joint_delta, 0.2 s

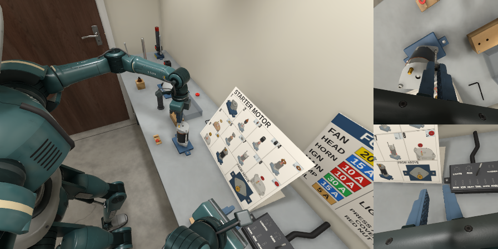R joints 47 76 -46 116 -119 50 29, 533 -330 198, 75 19 -64, 24 -97 -1, 24. L joints 89 24 -88 77 -91 91 -167, 540 113 145, 0 0 -100, 63 77 0, 7. Torso joints 414. Base. Camera 352 -404 673, 28 64 -71, 93 -37 3

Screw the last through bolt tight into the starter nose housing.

L499500499500500499500510 B500500500
